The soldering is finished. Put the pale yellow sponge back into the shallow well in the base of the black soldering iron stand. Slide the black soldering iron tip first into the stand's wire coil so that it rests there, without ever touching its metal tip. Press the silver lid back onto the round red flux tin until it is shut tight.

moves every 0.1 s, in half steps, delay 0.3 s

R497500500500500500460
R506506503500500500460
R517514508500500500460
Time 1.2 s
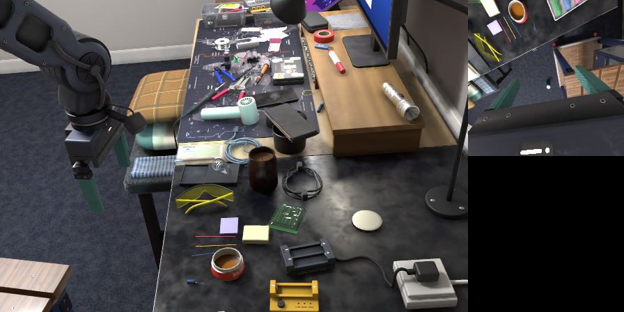C536 R437635419500600500480500402110e373487356

R536528518500498500463
R556540528
R576554539500496500500
R589564546500494500500
R599570550
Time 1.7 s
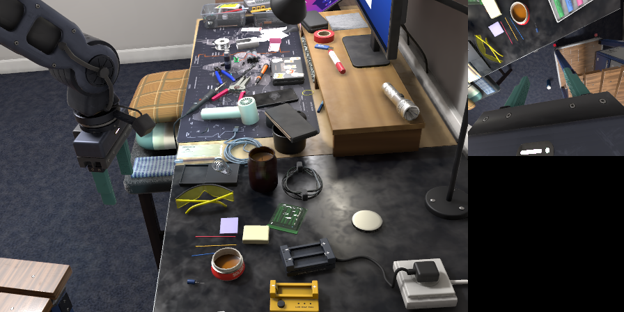C536 R442638422500600500481500402069e378489360

R603572551501494499500
R604572553501494499500
R602572553501494499500
R603572551501494499500
R603574551501494499500
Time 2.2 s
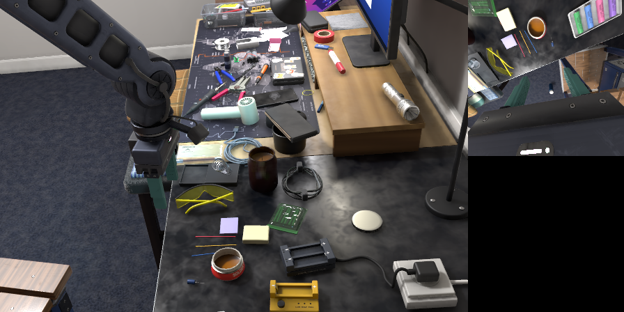C536 R461651432499600500484500401069e397499375

R603572551501494499500
R600570551500494497500
R590564545499494499500
R576554539500494500500
R557542530
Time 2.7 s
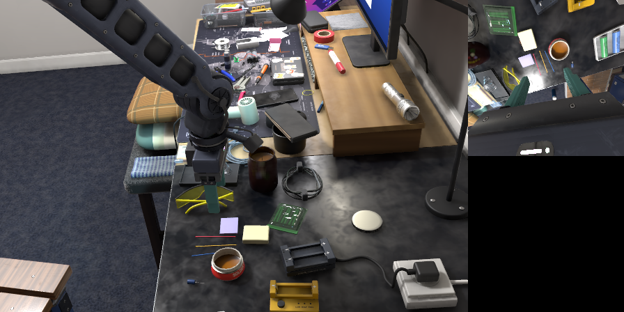C536 R483666443500600500489500401069e416515388

R540530522501498499500
R526520514
R517512508
hold
hold
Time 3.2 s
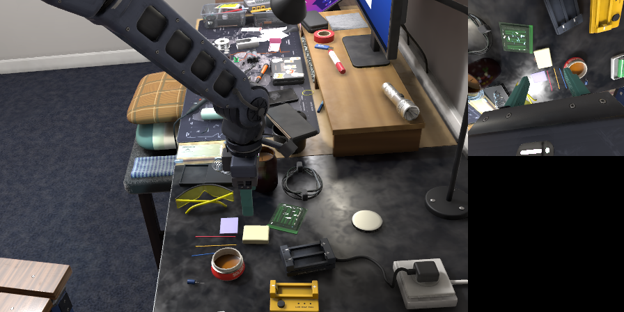C536 R495675449500600500491500400069e426525394

hold
hold
hold
R499500501500498500500
hold
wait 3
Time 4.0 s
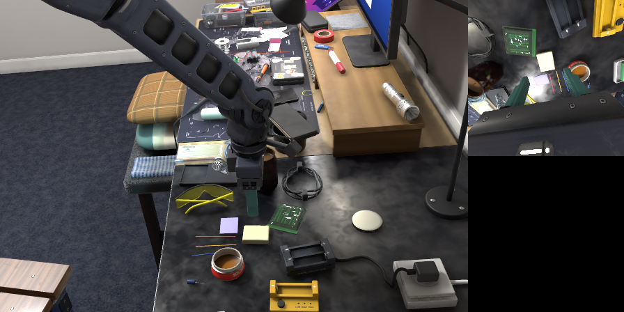C536 R496675450500600500492500400069e426526394

hold
R496500499
hold
hold
R497500497
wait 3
R497514500500502500495
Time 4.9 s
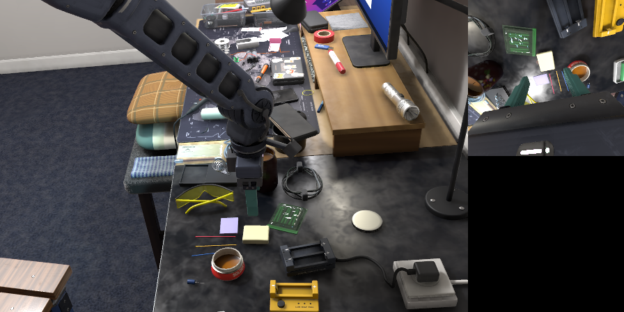C536 R496675450500600500492500400069e426526394

R497530500
R494556500
R494572500501502499500
R494578500
R496572499
R496556499
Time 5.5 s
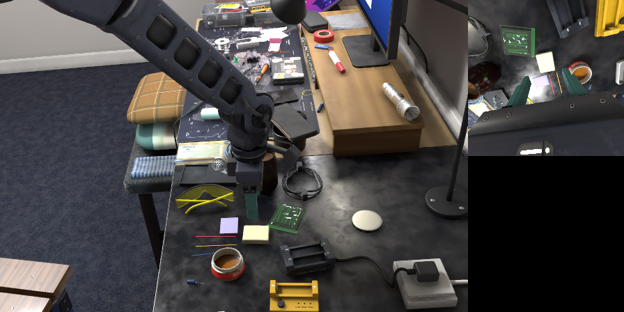C536 R495681450500600500491500400064e429530396

R499542499
R499526499
R499518499
hold
hold
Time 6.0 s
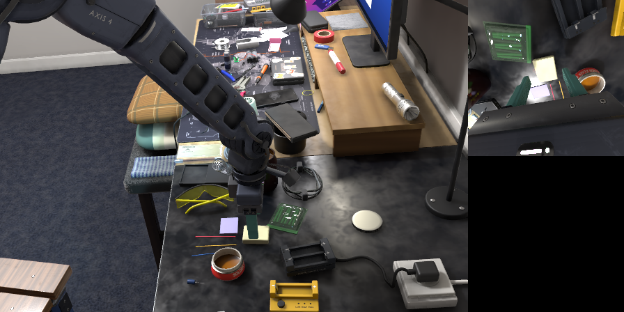C536 R495693450500600500491500400064e433536400

hold
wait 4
R500512500
R500522500500502500500
R500528500
R500526500
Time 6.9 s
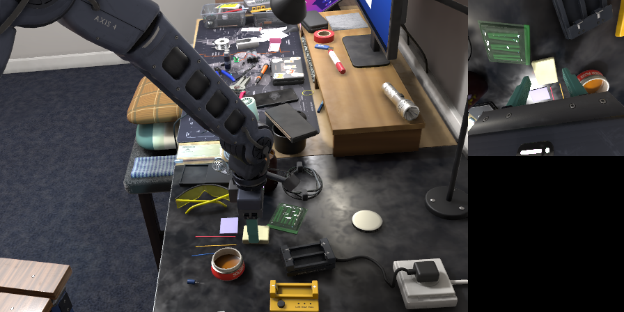C536 R495695450500600500491500400064e433537400

R499522499
R499516499
R499510499
hold
hold
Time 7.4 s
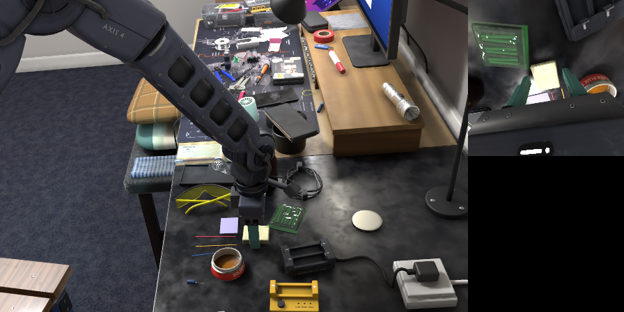C536 R495700450500600500490500401064e435540402

R499500499500500500475
hold
hold
R497500500
hold
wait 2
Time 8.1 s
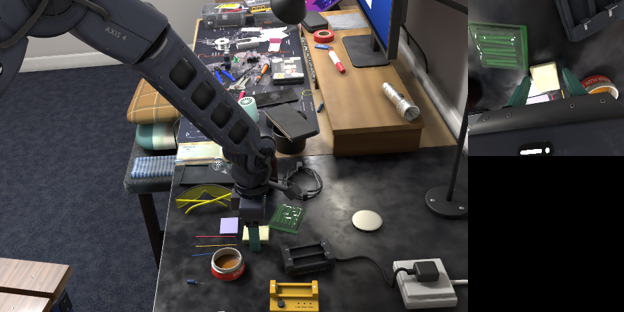C536 R496700450500600500490500401047e435541402

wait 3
R499484499
R497464500
R497432503500498500500
R495412509500494500500
R485408524499480499500
R474418542499466499500
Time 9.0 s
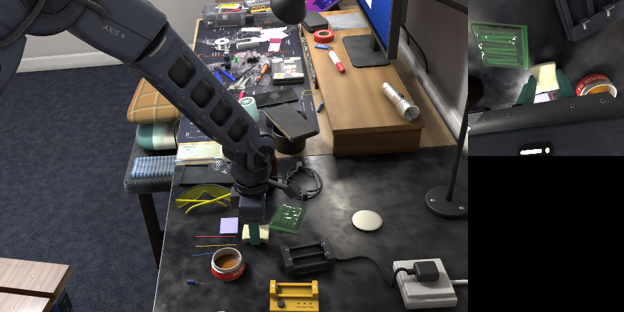C536 R495697450500600500490500401039e434538400

R466434556500456500500
R465448560500452500500
R466454559500450500500
R466456559500450500500
R467458557500450500500
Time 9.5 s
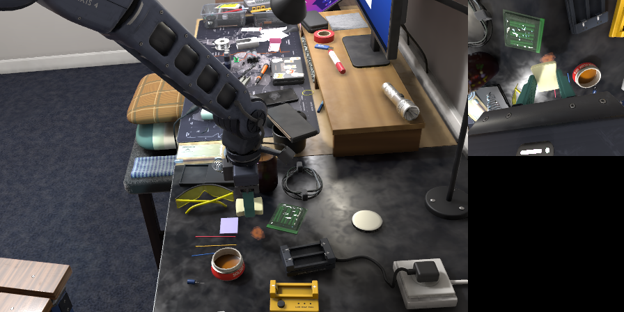C536 R492681457500600500508500400039e427529398

R467458557500452500500
R467460557500452500500
R466462556500450500500
R466464559500450500500
R465468557500450500500
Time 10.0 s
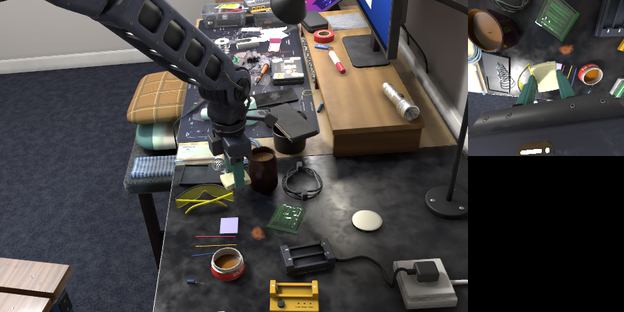C536 R485672468500600500542500409039e425527398

R465476560500450500500
R463484562500450500500
R462494563500450500500
R459500563500452500500
R459508563500452500500
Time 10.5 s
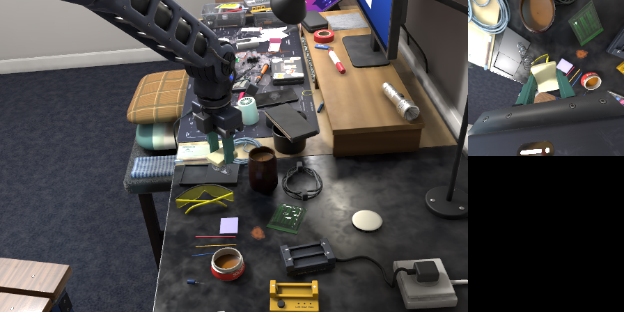C536 R478665480500600500571500429039e424528399

R458514562500452500500
R459516563500450500500
R459516563500452500500
R463516556500458500500
R469512547500464500500
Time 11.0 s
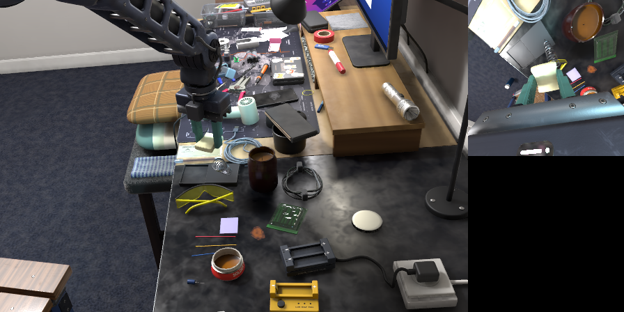C536 R471666493500600500590500457039e424532404

R475510535500474500500
R482506524500482500500
R488502516501488499500
R490502510
R494502506500496500500
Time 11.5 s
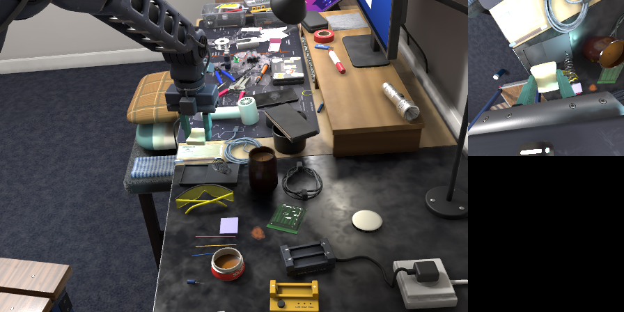C536 R464669503500600499598500483039e425537409

hold
hold
hold
hold
hold
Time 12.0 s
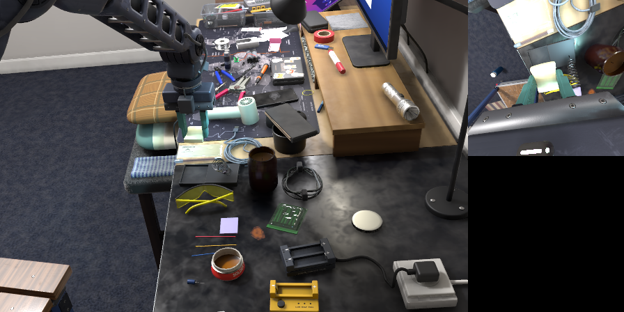C536 R463669505500600499599500487039e425538410

hold
R494514500501500499500
R490530499
R484556499501498496500
R480576500500496494500
R479594502500496492500
R480602503501496493500
R482596502
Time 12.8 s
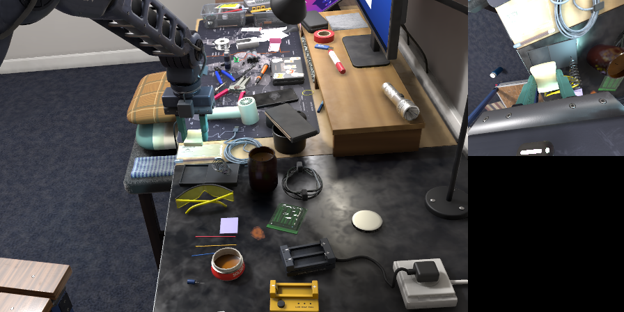C536 R462675505501600500599499488039e425541412

R489580500500498497500
R492558500
R496540499
R497526500
R499518499501500499515
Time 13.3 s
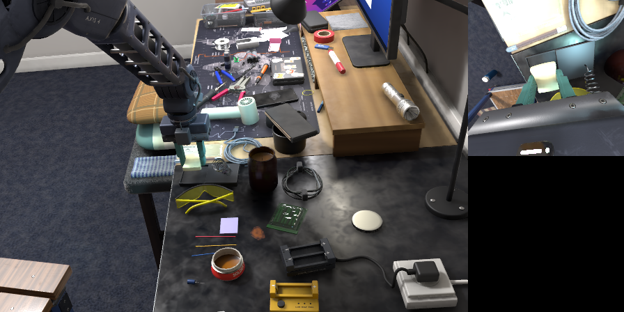C536 R459693506505600500599495490039e425549420

hold
hold
hold
hold
hold
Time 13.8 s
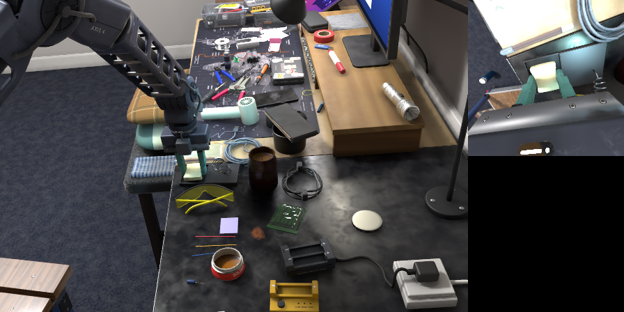C536 R459697506506600500599494490054e425551421

R496484499
R496464502
R496434513501502499500
R496416530506506497486
R493430571514512494500
R490456609524520490500
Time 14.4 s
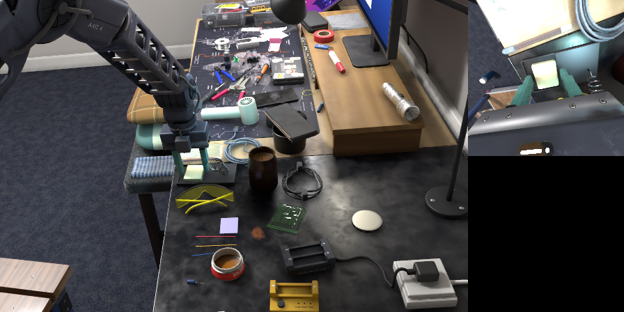C536 R458693506506600500599495490054e424548420

R486484642531524488500
R484494653534526488500
R487496656534526488500
R485494657536528488500
R487496659536528488500
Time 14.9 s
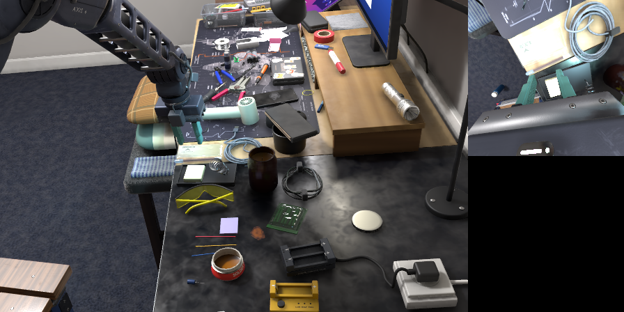C536 R457684527512598514597491476040e417548426

R487494659538526489500
R487496656537526491500
R488494652537524491500
R489494636534522491500
R489494616530518492500
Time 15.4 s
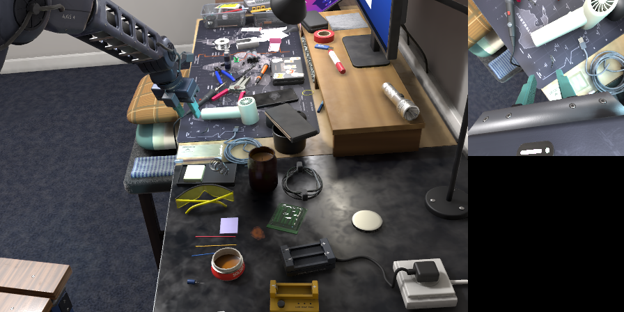C536 R454683559523591534590493456040e405560440

R492494584524514495500
R497492555518510495500
R505490530513508498500
R496498521507504498500
R497498511
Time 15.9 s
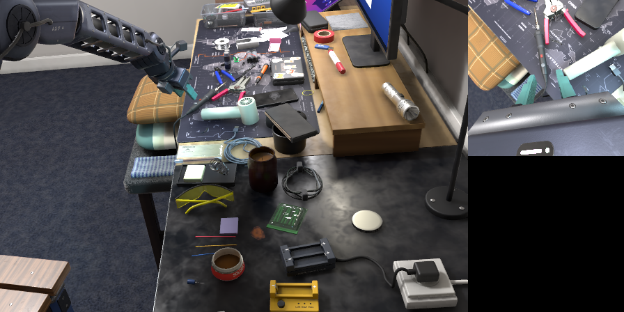C536 R452682582532582547583499445040e395571450

hold
hold
hold
hold
hold
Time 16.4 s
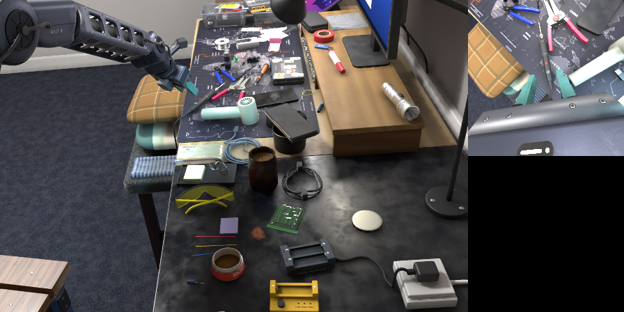C536 R452682585533581548582500443040e394573451

hold
hold
hold
R498498496
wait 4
R504512504
R510524512
R518546525500502500500
R523556533
R522564535
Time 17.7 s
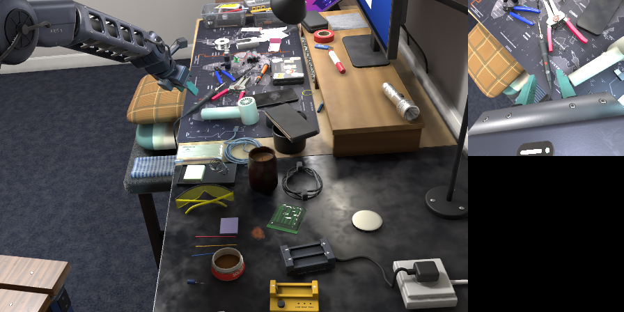C536 R452683585533581548582500443040e394575451

R522558532501502499500
R516544524
R512532517
R507520510
R504514507
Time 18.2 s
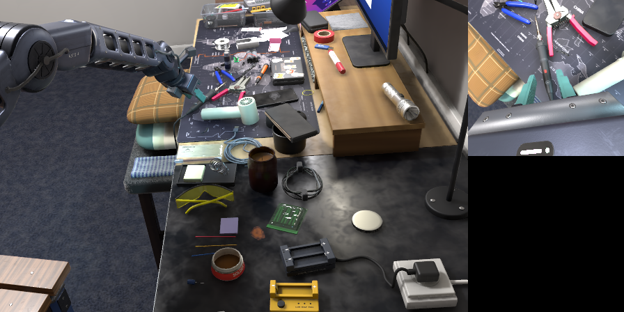C536 R457694592534581548582500442040e397593455

hold
hold
hold
R499498499500500500468
hold
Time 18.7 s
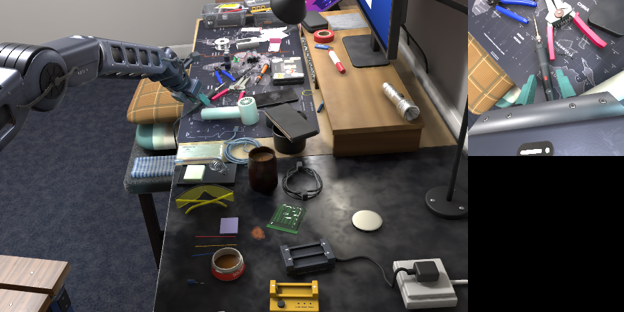C536 R458698594534581548581500442040e398599456

hold
hold
hold
hold
hold
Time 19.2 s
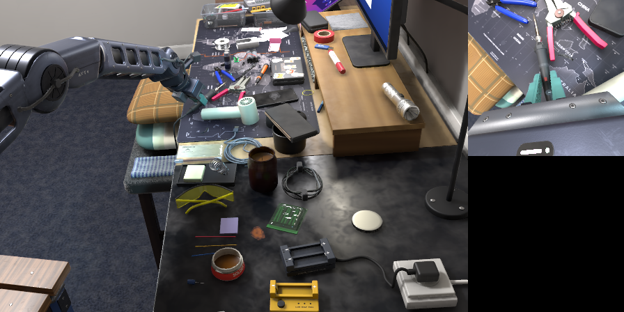C536 R459698595534581548581500442017e398600456

hold
R498482496
R498462496
R497428494
R494408486
R482404455493498502500
R470412421486498506500
R458432388480496509500
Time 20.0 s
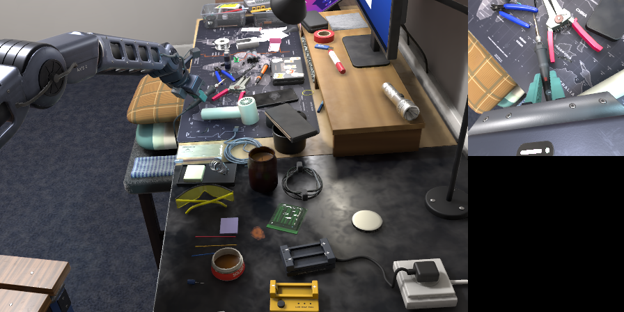C536 R459691594534581548581500442017e398593455

R453448370476494510500
R456458358476494510500
R460462354475494512500
R467464352475494512500
R475464352472492512500
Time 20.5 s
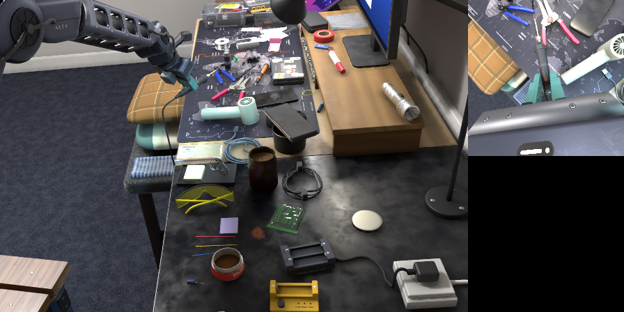C536 R453676577530586541583498444017e397563445

R482464350472492512500e535424431
R489464349472492512500e539432430
R495462349473492513500e541438428
R502462350473492513500e537444430
R509462351475490515500e537450430
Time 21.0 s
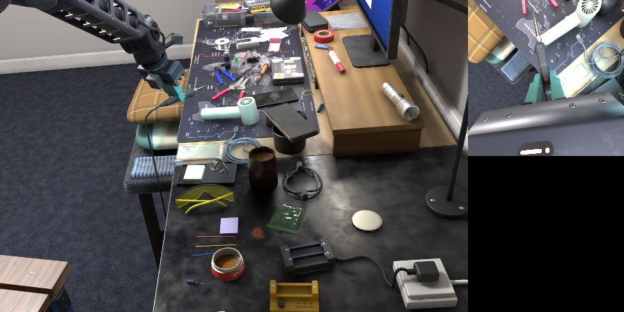C536 R448668547522594526586494449017e401541429

R516462350473490516500
R521462351473492516500
R528462352475492515500
R531462355475492515500
R533462355475492515500
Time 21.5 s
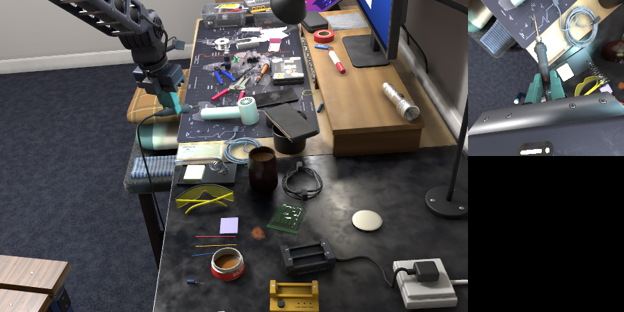C536 R450661518512599510589494455017e408527412

R535460359475492515500
R534462361475492515500
R531462366475492515500
R530466371475490515500
R537472377478492515500
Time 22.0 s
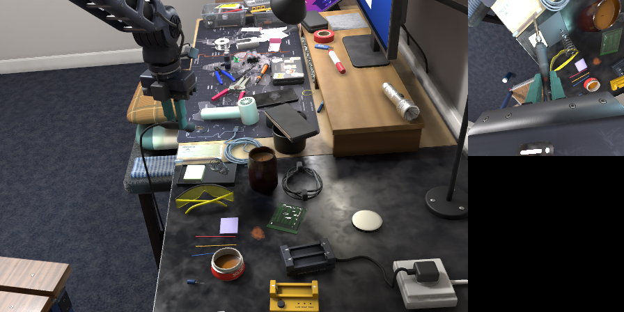C536 R458652487502600494592496461017e412519398

R532486400482494513500
R526504441486496509500
R515514478493498504500
R508516500
hold
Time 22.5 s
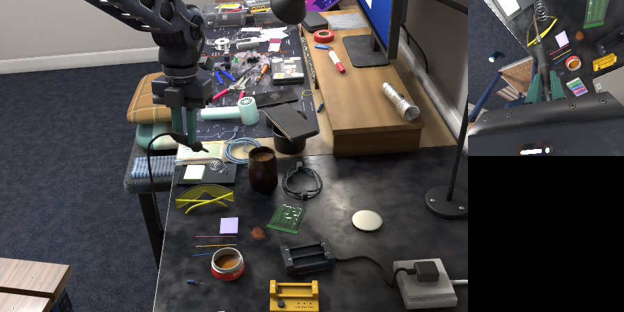C536 R465647464493597479594500466017e416515389

hold
R499502501
hold
hold
hold
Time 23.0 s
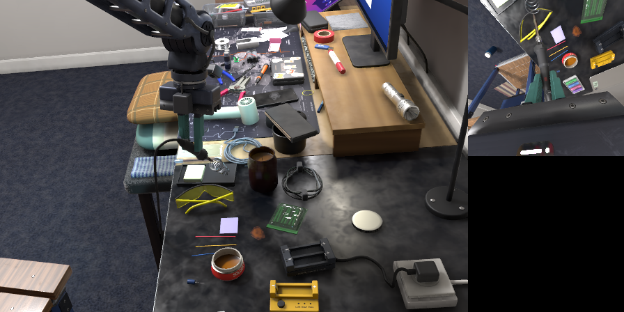C536 R466649463492597477594500467017e417517390

hold
hold
hold
hold
hold
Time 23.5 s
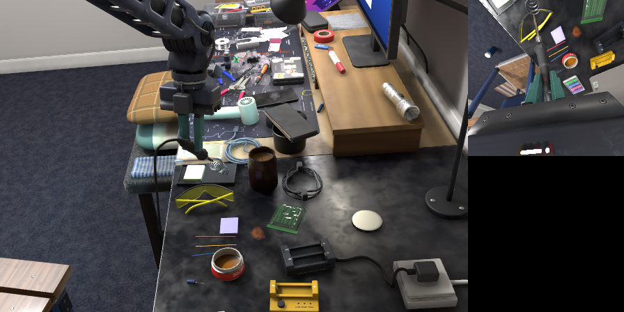C536 R466649463492597477594500467017e417517391

hold
hold
R497500500
hold
hold
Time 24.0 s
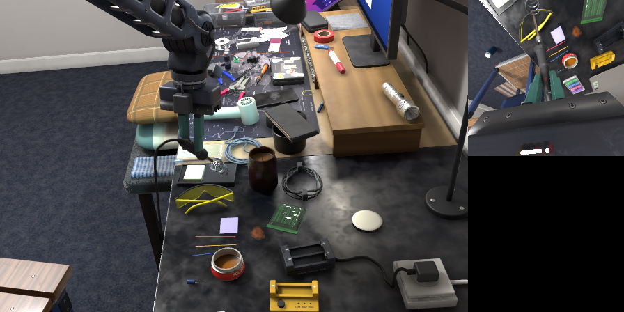C536 R466649463492597477594500467017e417517391

hold
hold
hold
R497502500
R500510508
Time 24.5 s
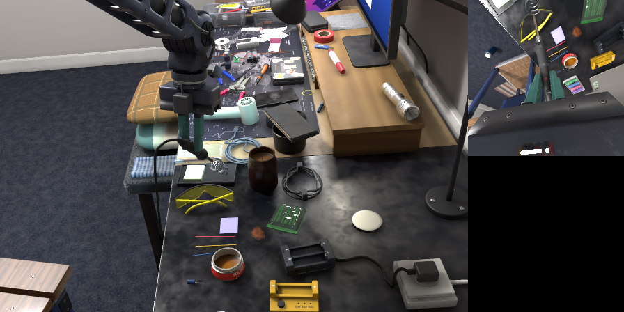C536 R466649463492597477594500467017e417517391

R505520518
R509534528
R511542535
R511550538
R511552538501498499500
R511554535506498497500
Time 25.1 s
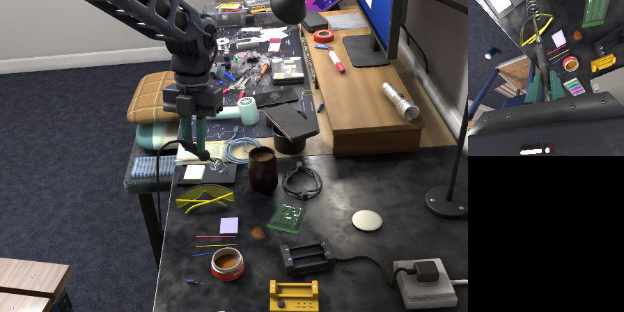C536 R468654467492597477594500467017e420521394

R508552530510498496500
R506544522513500495500
R505532515513500495500
R503522508
R500516506507500498500
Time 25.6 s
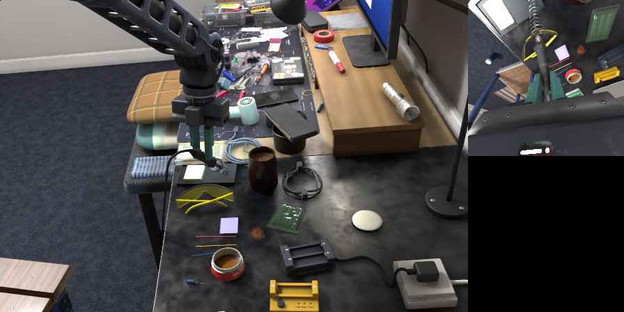C536 R470664474493598480595500468017e424528400

R499510501504500498500
R497504500
hold
hold
R499504501501500499517
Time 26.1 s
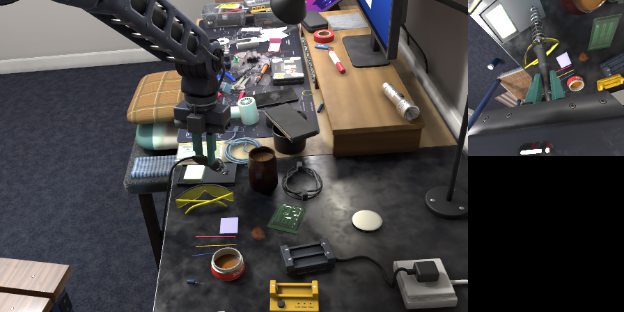C536 R470667475495599485595500467017e425529400

hold
hold
hold
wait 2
R497490500
R499474501
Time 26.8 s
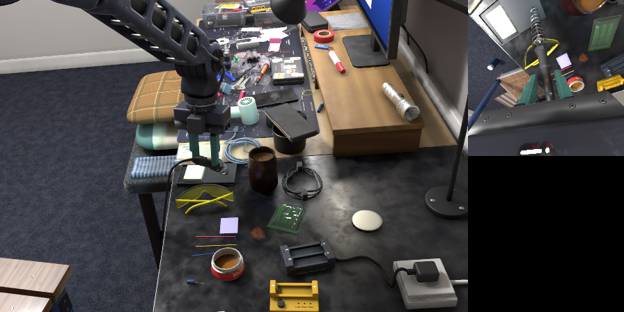C536 R471668476495599485595500468034e425529400

R500448506
R504420510
R526430502
R559476484504502498500
R587532461507502498500
